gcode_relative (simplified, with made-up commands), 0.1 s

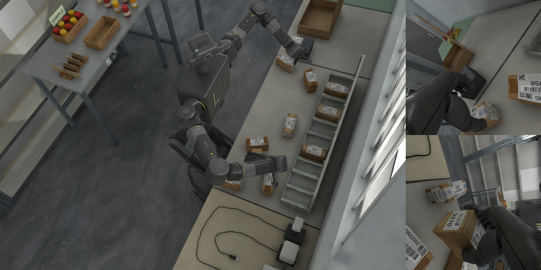R 351 -207 166, -19 49 -85, -93 -36 0, 52, tips 16 14 124, 21 80 126, 4 80 125, -13 80 121, -28 90 109. L 329 545 142, -18 10 -98, -30 -95 -5, 68, tips 15 -5 125, 21 -88 126, 4 -88 126, -12 -89 121, -27 -87 110. Base. Camera 656 -985 1888, -32 41 -86, 89 43 -12

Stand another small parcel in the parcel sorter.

T1 G91 G1 X8.0 Y-1.6 Z1.9 A0.2 B0.1 C-4.1 S37.1
T2 G91 G1 X-17.5 Y6.3 Z-5.1 A0.4 B3.2 C-0.8 S68.5
